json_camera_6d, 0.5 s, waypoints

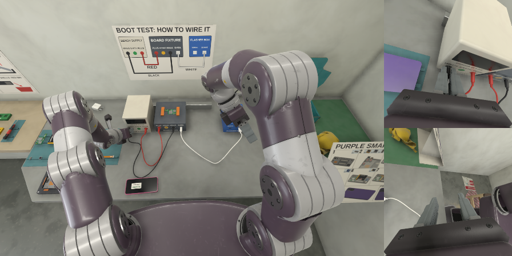R 194 22 618, 57 75 35, 3 40 -92, 49. L -326 16 953, 16 -14 98, 97 -16 -18, 10. Base. Head -3 54. Camera 837, 0 -58 -81
{"right": {"position": [0.194, 0.022, 0.618], "rotation": [0.822, -0.530, -0.206, 0.030, 0.402, -0.915], "gripper": 0.049}, "left": {"position": [-0.326, 0.016, 0.953], "rotation": [-0.181, -0.977, -0.113, 0.970, -0.159, -0.182], "gripper": 0.010}, "base": [0.000, 0.000, 0.000], "head": [-0.050, 0.949]}

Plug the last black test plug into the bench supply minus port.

{"right": {"position": [0.194, 0.021, 0.619], "rotation": [0.823, -0.530, -0.205, 0.030, 0.401, -0.916], "gripper": 0.049}, "left": {"position": [-0.326, 0.012, 0.955], "rotation": [-0.181, -0.976, -0.120, 0.970, -0.157, -0.185], "gripper": 0.000}, "base": [0.000, 0.000, 0.000], "head": [-0.048, 0.949]}
